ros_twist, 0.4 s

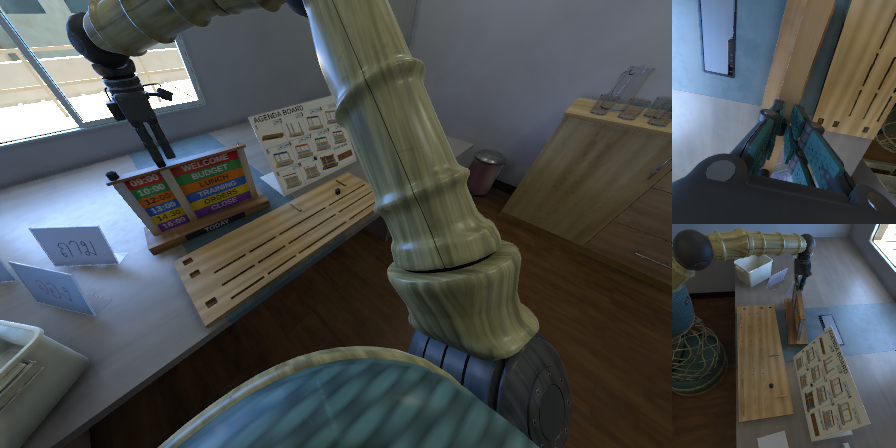R 849 -8 271, 2 1 -100, -100 -3 -2, 12. Camera 113 -49 547, 58 -43 -69, -59 -81 0

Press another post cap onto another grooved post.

twist: {linear: {x: 0.001, y: 0.002, z: 0.057}, angular: {x: 0.00, y: 0.00, z: 0.00}}
gripper: {position: 0.012}
